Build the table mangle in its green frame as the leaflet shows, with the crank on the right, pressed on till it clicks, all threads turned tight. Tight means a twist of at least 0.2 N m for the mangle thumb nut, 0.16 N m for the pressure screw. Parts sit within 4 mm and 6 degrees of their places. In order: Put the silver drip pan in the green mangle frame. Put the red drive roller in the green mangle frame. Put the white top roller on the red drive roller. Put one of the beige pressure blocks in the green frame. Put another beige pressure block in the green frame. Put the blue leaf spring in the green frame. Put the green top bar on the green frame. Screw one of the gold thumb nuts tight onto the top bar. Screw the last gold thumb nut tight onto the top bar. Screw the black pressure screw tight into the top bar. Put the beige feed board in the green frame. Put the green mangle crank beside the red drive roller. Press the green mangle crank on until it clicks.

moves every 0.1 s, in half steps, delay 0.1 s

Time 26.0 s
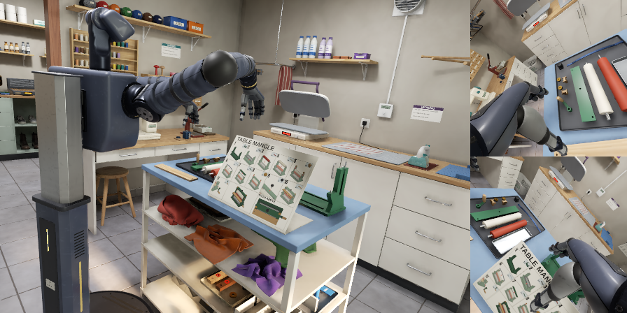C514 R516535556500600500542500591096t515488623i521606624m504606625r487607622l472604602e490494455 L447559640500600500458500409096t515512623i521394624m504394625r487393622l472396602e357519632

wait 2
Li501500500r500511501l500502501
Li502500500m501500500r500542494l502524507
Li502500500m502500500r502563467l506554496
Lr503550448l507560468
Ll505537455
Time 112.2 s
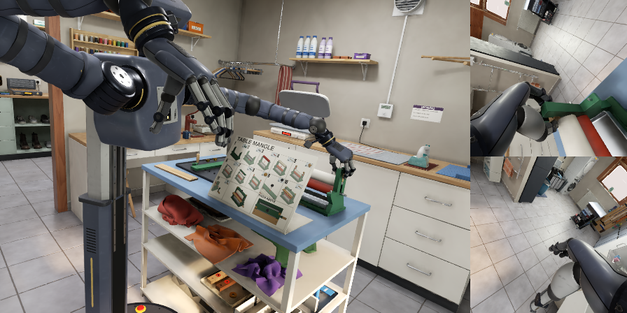C514 R485522365500600500596500473096t515488623i521606624m504606625r487607622l472604602e382481374 L619582543532591528431502572024t515472624i525434625m507433625r490457556l478459551e522525590

hold
Lt502485496i498507498m499507498
Lt501500500i500501500m500501500
Lt500501500i500499500m500499500
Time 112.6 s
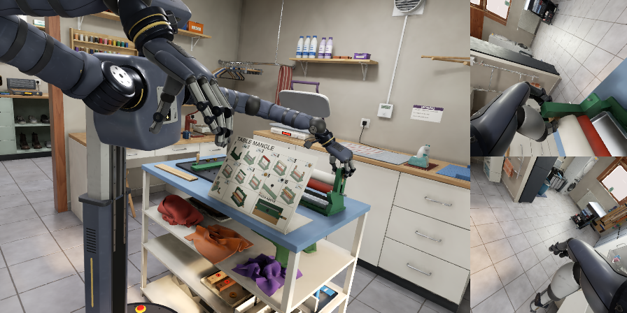C514 R485522365500600500596500474096t515488623i521606624m504606625r487607622l472604602e382481374 L619582543532591528431502572025t515473624i524434625m506433625r490457556l478459551e522525590

Lt500502500i501497500m500497500
Lt500503500i500496500m500496500
Lt500505500i500496500m500496500r500501502l500501501
Lm500498500r500502506l501502505
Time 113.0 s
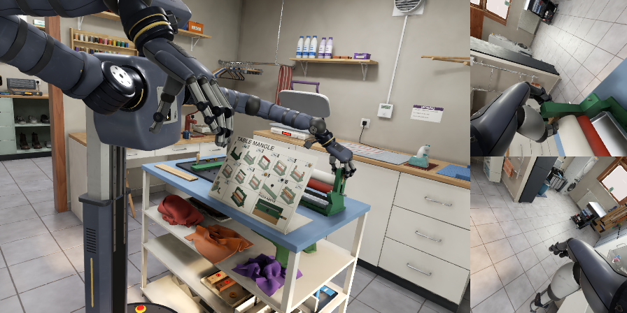C514 R485522365500600500596500474096t515488623i521606624m504606625r487607622l472604602e382481374 L619582543532591528431502572031t515476624i525430625m507429625r490457556l478459551e522525590

Lt501504500i499499500r500501504l501502505
Lr500503504l500501502
Lt501501501r500501505l500500504
Lt500499500l500500505
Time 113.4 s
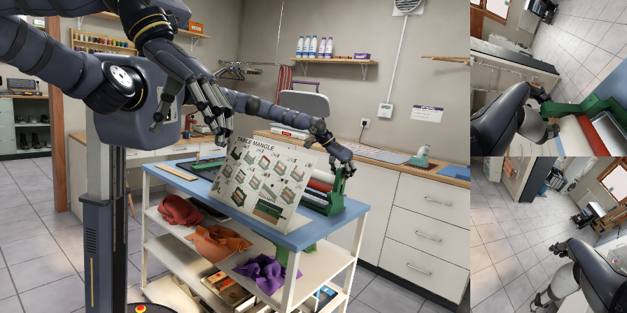C514 R485522365500600500596500473096t515488623i521606624m504606625r487607622l472604602e382481374 L619582543532591528431502572037t515480624i524428625m507428625r490460561l478461555e522525590

Lt500498500r500499503
Ll501500503
Lr500500501l501500502
L502494500
L502480500
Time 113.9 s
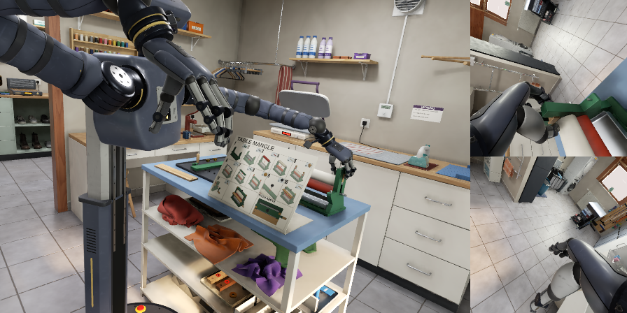C514 R485522365500600500596500474096t515488623i521606624m504606625r487607622l472604602e382481374 L618582543532591528431503572035t515478624i524428625m507428625r490460566l479461560e522525590

L502452500
L498424502l500500499
L489408511498496498500t500496500i500505500m500505500
L470410529498492496500
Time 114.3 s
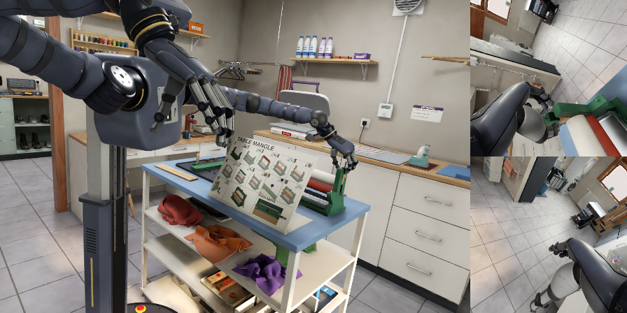C514 R485522365500600500596500474096t515488623i521606624m504606625r487607622l472604602e382481374 L619572543532591528431502572035t515478624i524428625m507428625r490460566l479461561e521522591

L454414551497488494500t500496500m500505500e456466561
L439418569497486494500i500502500m500502500e441466574
L429432586495482493500t501488497i499507498m499506498r500500498l500500498
L426454600495480495500t500497499i500502499m500502499r499500500l500500499
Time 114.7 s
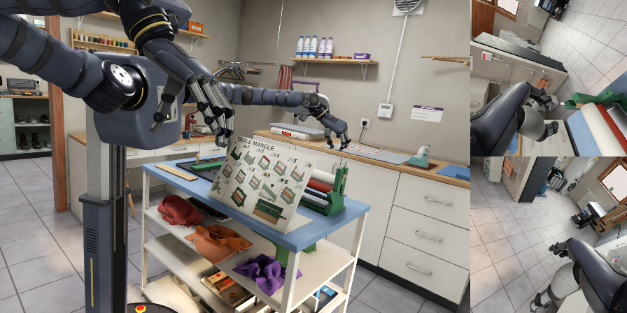C514 R485522365500600500596500474096t515488623i521606624m504606625r487607622l472604602e382481374 L610553553534590528425507566026t515474624i524433625m507433625r490460566l479461560e512514604

L429480606492482499500t499502501i500499501m500499501r500500501l501500500
L435510611490482501500i500496501m500497501r500500501l500500501
L440532614490482503500
L442542614489484505500
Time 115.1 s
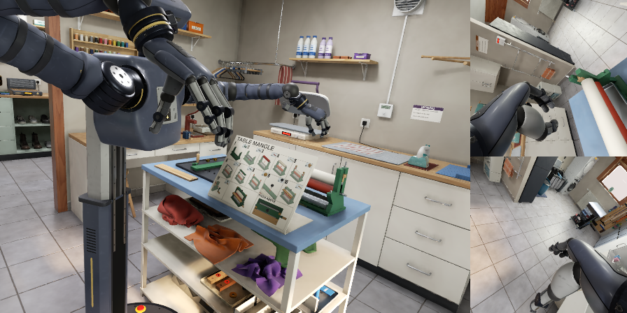C514 R485522365500600500596500474096t515488623i521606624m504606625r487607622l472604602e382481374 L594548575532590528417513555023t515472624i524434626m506434625r490460566l479461559e493513619

L442546612489482505500
L439548610487480505500
L437548607486476502500
L435550605484472500500
